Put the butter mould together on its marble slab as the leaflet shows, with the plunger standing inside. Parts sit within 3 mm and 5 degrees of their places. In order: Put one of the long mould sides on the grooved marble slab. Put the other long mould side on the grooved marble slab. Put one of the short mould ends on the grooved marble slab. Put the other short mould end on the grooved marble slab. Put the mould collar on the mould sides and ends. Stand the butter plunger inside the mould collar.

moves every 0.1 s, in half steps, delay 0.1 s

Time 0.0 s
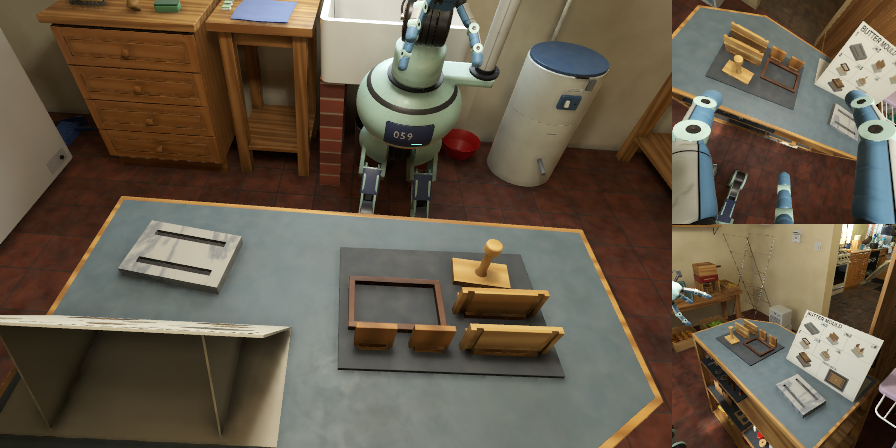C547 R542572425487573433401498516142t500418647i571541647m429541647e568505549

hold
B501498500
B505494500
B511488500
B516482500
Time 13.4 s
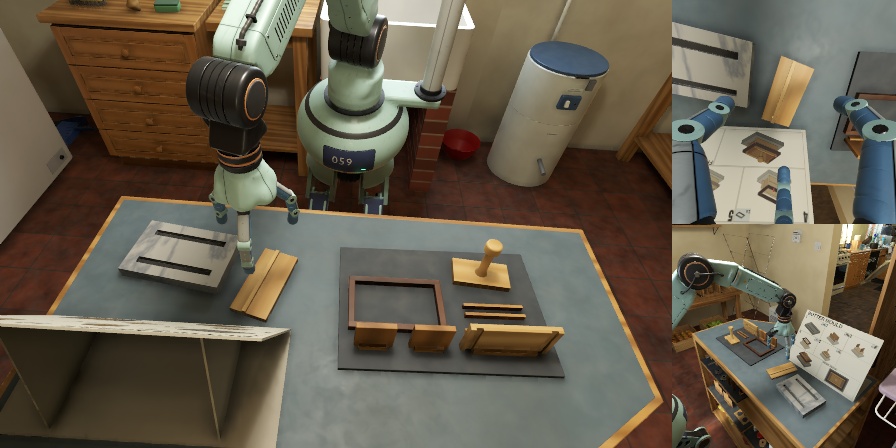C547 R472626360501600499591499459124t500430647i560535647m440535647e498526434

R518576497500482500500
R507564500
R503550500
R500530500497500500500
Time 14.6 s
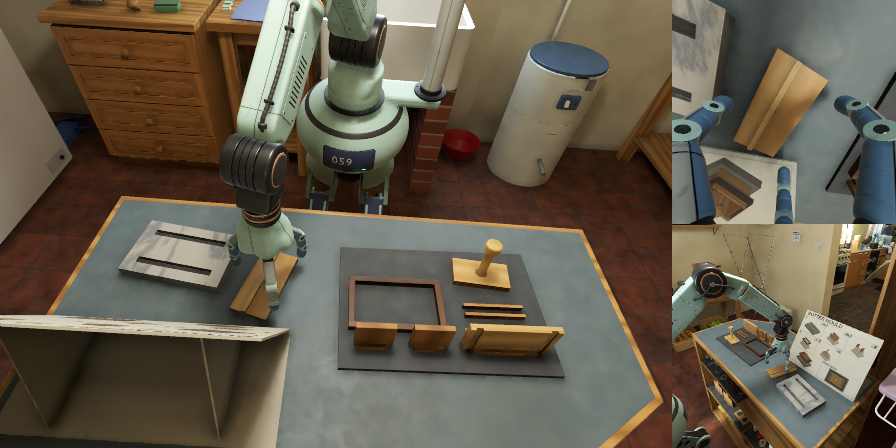C547 R473649359500600501594500467124t500430646i560535647m439535647e496535425

R500532500
R498528501
R500524500
R501516502
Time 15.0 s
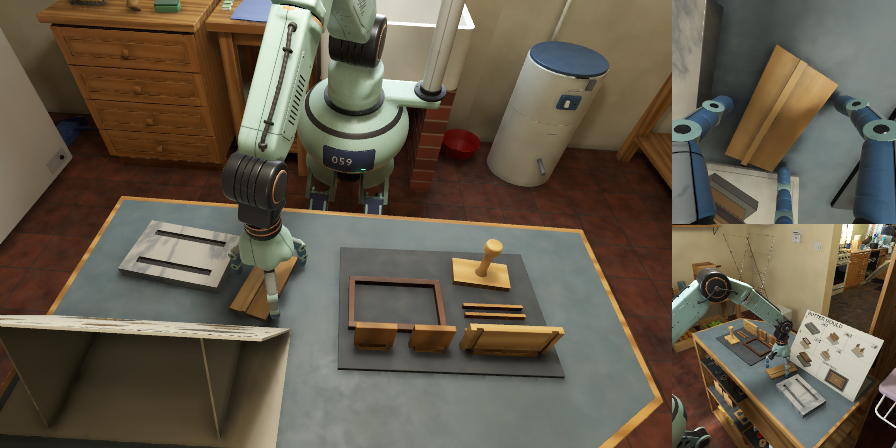C547 R473655359500600501594500467124t500430646i561535647m439535647e495538423

hold
hold
Rt500506500i496498500m503498500
hold
Ri496498500m503498500
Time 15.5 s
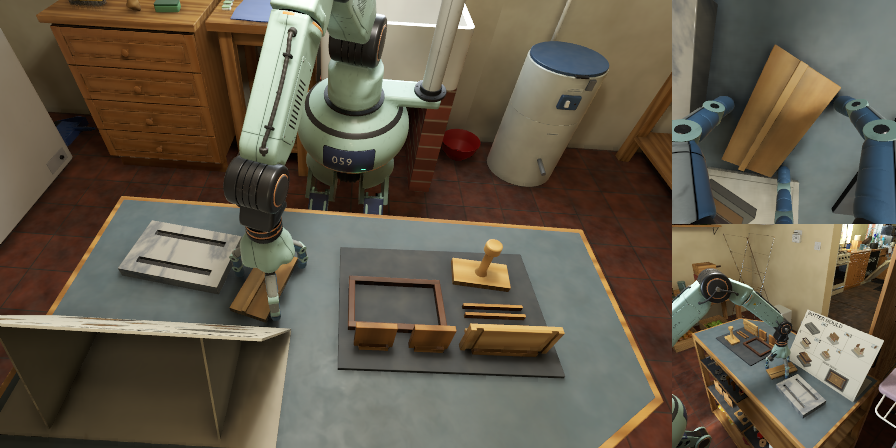C547 R473656359500600501594500467118t500434646i558534647m441534647e495538422

Ri496498500m504498500
Rt500501500i496497500
Rt500501500i496497500m504498500
Rt500502500i496497500m504498500
Rt500503500i496498500m504498500
Rt500503500i495498500m504498500
Rt500504500i495498500m504498500
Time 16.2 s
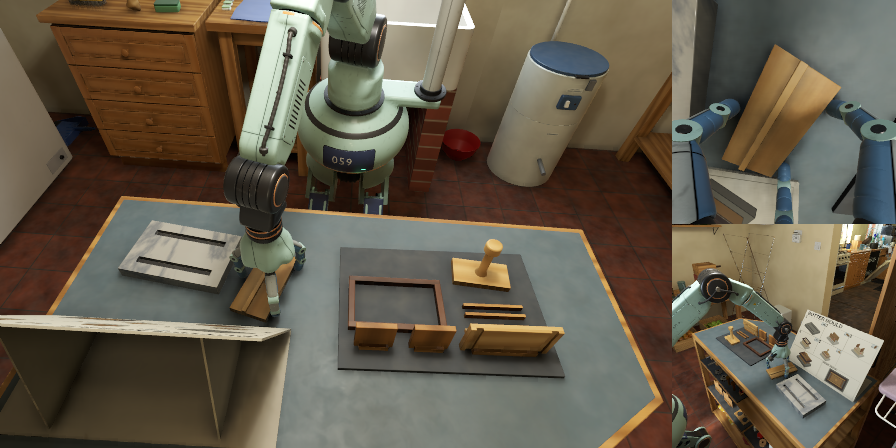C547 R473656359500600501594500467105t500438646i551529647m448530647e495538422

Ri496497500m504498500
Rt500503500i496497500m504498500
Rt500499500i500499500m504497500
Rm504497500
Rm504497500
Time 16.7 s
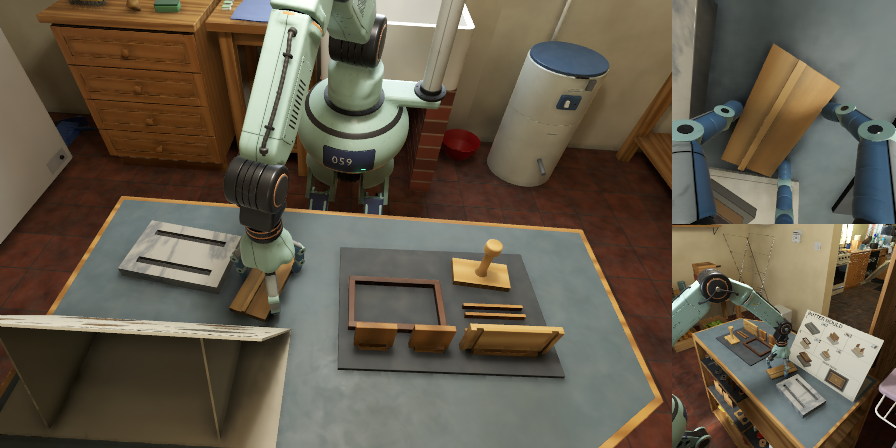C547 R473656359500600501594500467096t500439646i548527647m454527647e495538422

Rm504497500
Rm504497500
Rm504497500
Rt500504500i499500500m500499500
Rt500509500i493496500m505496499
Rt500514500i487493499m510493499
Rt500515500i484490499m515490498
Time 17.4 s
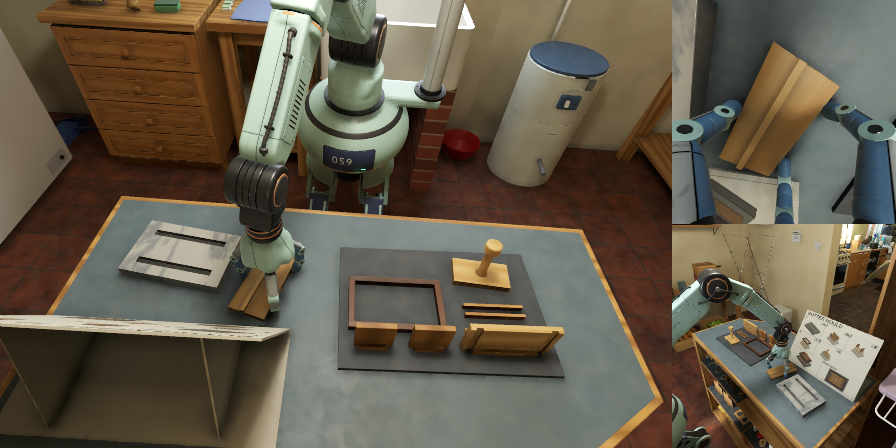C547 R473656359500600501594500467090t500441646i544527646m458526646e495538422

R500498500t500515500i489491499m513490498
R499486498t500518499i492490499m511489498
R499472498t500517499i495490498m506489498
R500458500i496489498m505488498
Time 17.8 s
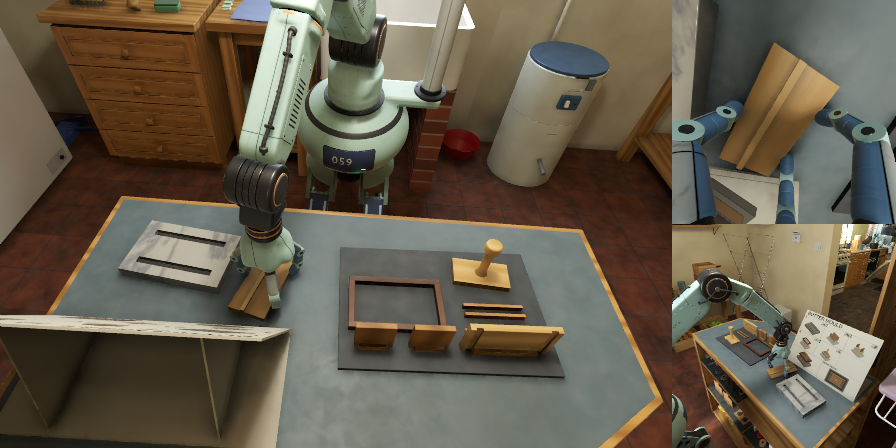C547 R473653359500600501594500467082t500442646i538526646m465525646e496537423

R501450502
R500448500i497488499m504487498
R500450500
R500460500
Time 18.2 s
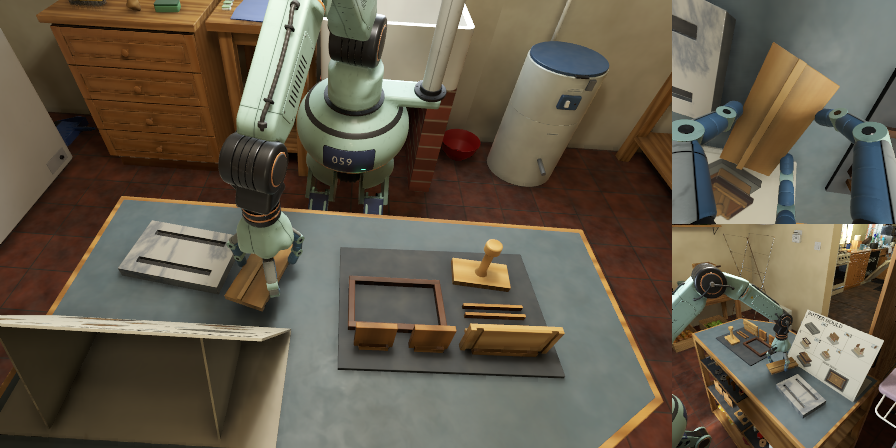C547 R473644359500600501594500467082t500441646i538525646m465524646e497532428

R500470500i497489499m502487498
R500484500
hold
Ri499489499m502487499
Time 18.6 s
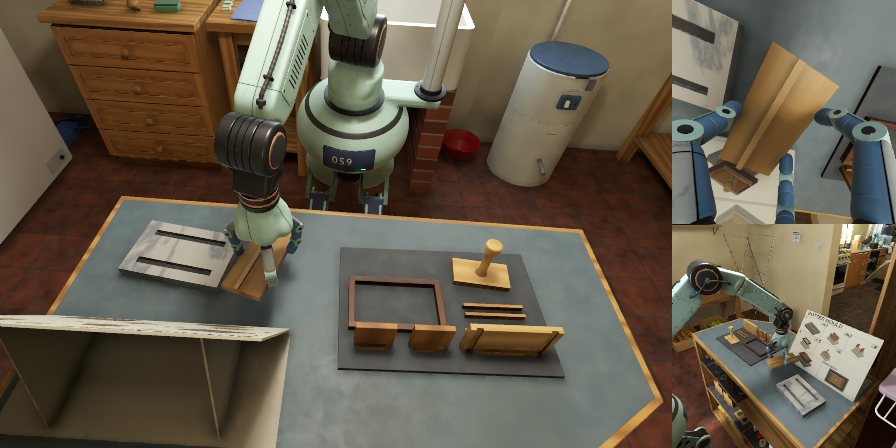C547 R473638359500600501594500467082t500441646i538525646m464524646e497531429

hold
R501500504500502500500
R510504520500512500500
R519510538498522501500
